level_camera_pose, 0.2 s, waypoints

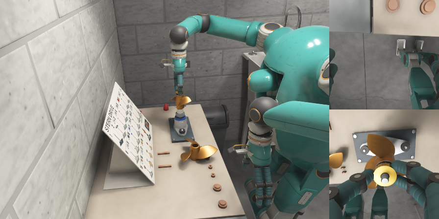R 40 447 999, -1 100 -1, -4 1 100, 22, tips 0 -21 145, 12 18 146, -12 20 146. L 230 547 547, 0 100 0, -5 0 100, 126, tips 0 75 145, 12 -74 147, -12 -74 147. Base. Camera 1453, -3 47 88, 100 5 0
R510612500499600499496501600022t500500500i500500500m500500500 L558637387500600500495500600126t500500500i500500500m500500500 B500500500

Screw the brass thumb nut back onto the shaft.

R510612500498600499508501600007t500519492i500486494m500485494
